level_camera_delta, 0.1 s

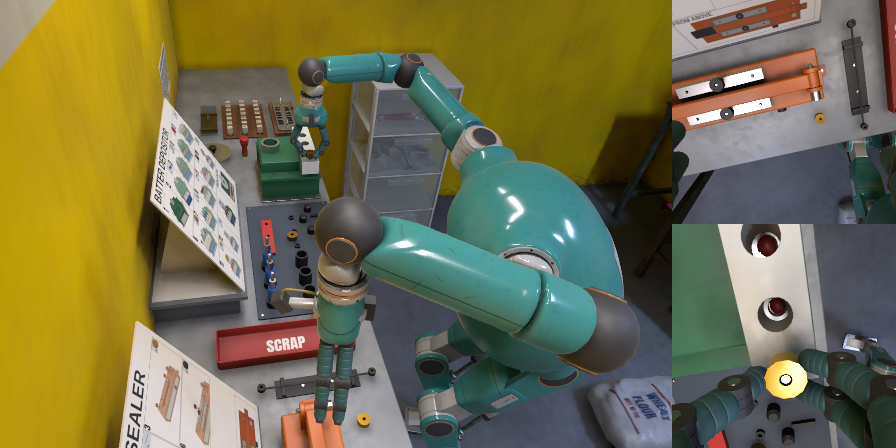R -28 716 1201, 1 100 0, 100 -1 9, 18, tips 0 -18 146, 12 18 147, -12 15 146. L 35 561 392, 0 100 0, 8 0 100, 126, tips 0 75 145, 12 -74 147, -12 -74 147. Base. Camera 862, 4 63 78, 100 -7 0

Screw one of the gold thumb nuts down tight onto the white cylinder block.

R501501501501551501485t500513495i500488496m500491496 L500500500 B500500500
